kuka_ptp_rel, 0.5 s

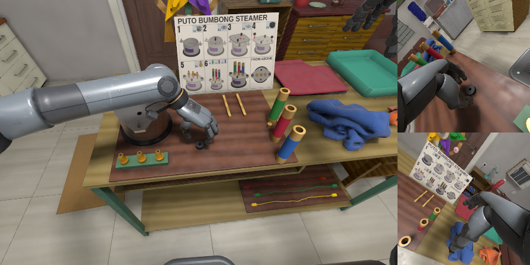R joints 50 122 -26 119 110 -66 29, 495 -382 1162, 0 0 -100, 100 0 0, 96, tips 17 -13 122, 29 106 123, 6 107 125, -18 107 121. L joints 71 49 -70 106 105 -58 -42, 490 -26 860, 1 0 -100, 26 96 1, 45, tips 17 -16 124, 26 -77 124, 6 -77 125, -15 -77 121. Torso joints 577. Camera 127 -5 1327, 64 -4 -77, -6 -100 0

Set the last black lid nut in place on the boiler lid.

L: PTP_REL {A1 -2.23, A2 -1.54, A3 -1.62, A4 -1.19, A5 -2.43, A6 1.87, A7 -1.02}
L: GRIP(40.6)
L: SET_thumb({thumb_x -0.1, thumb_y -0.9, thumb_z 0.0})
L: SET_index({index_x 0.2, index_y 2.2, index_z 0.0})
L: SET_middle({middle_x 0.0, middle_y 0.3, middle_z 0.1})
L: SET_ring({ring_x -0.1, ring_y 1.5, ring_z 0.0})
